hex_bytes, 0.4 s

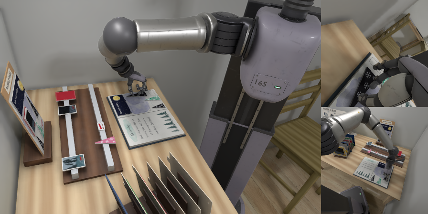R -38 590 862, 0 100 0, 92 0 40, 36, tips 13 18 105, 20 87 105, 5 48 106, -8 34 55. Base. Camera 623, 7 61 79, 99 -11 0

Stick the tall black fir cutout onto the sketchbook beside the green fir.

800800800800800800A1B801846801800800800800800800800800800800800800
